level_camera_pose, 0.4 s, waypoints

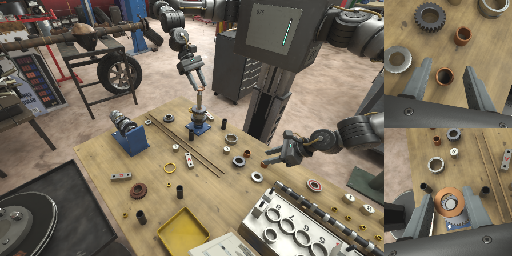R 36 374 697, 44 75 -49, -74 0 -67, 41. L 308 561 452, -58 75 31, 47 0 88, 44. Base. Camera 618, 0 67 75, 100 0 0
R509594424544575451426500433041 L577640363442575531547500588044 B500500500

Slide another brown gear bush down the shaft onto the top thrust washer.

R509599424544575451426500433030
